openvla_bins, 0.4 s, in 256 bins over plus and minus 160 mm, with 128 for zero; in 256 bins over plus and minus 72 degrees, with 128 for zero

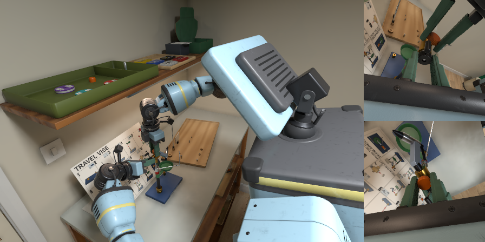R -117 136 853, 4 88 48, 63 35 -69, 22. L -137 172 835, 57 -10 82, 81 -11 -58, 24. Base. Camera 782, -4 -88 -48

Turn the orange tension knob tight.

128 128 128 128 128 128 1 128 128 128 128 128 128 0 128 128 128
